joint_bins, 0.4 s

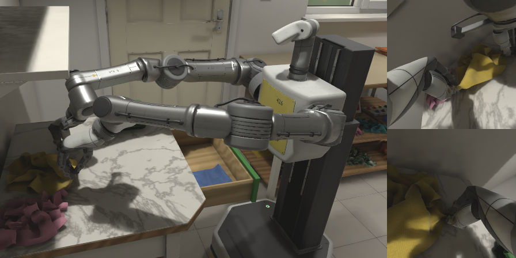R joints 103 15 -120 18 -75 74 -109, 858 -100 817, 0 0 -100, 68 -73 0, 0, tips 17 41 135, 25 54 136, 6 54 136, -11 52 132. L joints 102 47 -94 66 -98 48 -136, 821 114 879, 17 -3 -99, -98 10 -17, 0, tips 18 -47 132, 25 -61 135, 6 -57 133, -11 -56 131. Torso joints 478. Base. Camera 779 946 1457, -30 -82 -49, -95 32 5

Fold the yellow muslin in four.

136 135 126 147 124 125 137 0 128 129 127 128 128 128 128 128 128 128 128 128 129 129 128 130 127 129 129 0 128 128 128 128 128 128 128 128 128 128 128 128 128 128 128 128
